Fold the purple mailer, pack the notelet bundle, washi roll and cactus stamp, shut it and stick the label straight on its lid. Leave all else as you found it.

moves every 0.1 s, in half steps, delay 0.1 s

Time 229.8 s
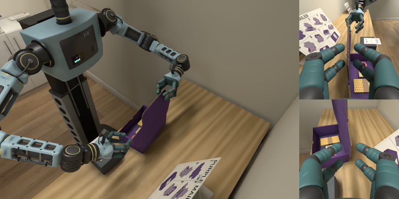C545 R474668359570544556564496423025t518480631i519520631m481520631r481480631e362623342 L514653413449526418417508555016t519516632i519484631m481484631r481516631e496642519

L499498502
hold
Lt500496500i500506500m500505500r500494500
hold
Lt500496500r500494499
Lt500496500i500506499m500505500r500494499
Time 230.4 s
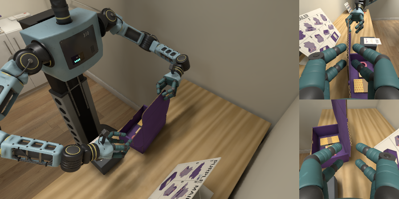C545 R474668359570544556564495423025t518480631i519520631m481520631r481480631e362623342 L514652413449526418417508555008t519513631i519489631m481488631r481511631e496642519

Lt500496500i500506500m500505500r500494500
Lt500496500m500505500
Lt500496500i500499500m500505500r500501500
Lt500496500i500499499m500500499r500501499
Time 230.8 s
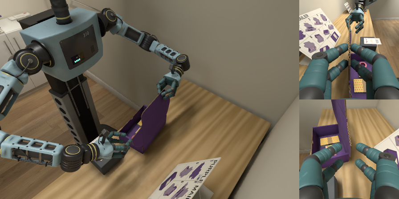C545 R474668359570544556564495423025t518480631i519520631m481520631r481480631e362623342 L514652413449526418417508555001t519509631i519492632m481492631r481508632e496642519

Lt500493497i500515493m500512494r500485493
Lt500486492i500528484m500524485r500473485
Lt500480487i500536475m500533477r500466477
Li500534477m500532478
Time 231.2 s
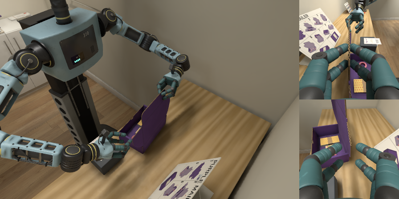C545 R474668359570544556564496423025t518480631i519520631m481520631r481480631e362623342 L514652413449526418417508555000t519507630i519493631m481493630r481507631e496642519

Lt500481488
Lm500531479
L497500503498500499500
L497500503498500496500
L496504505493500489500
L492508506487500481500
L487512510476500464500
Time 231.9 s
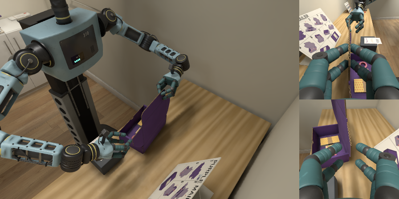C545 R474668359570544556564495423025t518480631i519520631m481520631r481480631e362623342 L514653413449526418417510554000t519506630i519494631m481494630r481507631e496642519

L480516514462500442500e471522538
L477520518452500426500e461528546
L477526518447500417500e453534544
L479528516446502412500e448538534
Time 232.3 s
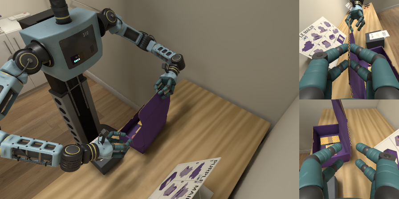C545 R473668359570544556564495423025t518480631i519520631m481520631r481480631e362623342 L511654414456524413423540550000t519506629i519493631m481494630r481507631e492645525

L480532514448506409500
L483534514455508407500
L485536511461510404500
L489538509467508402500
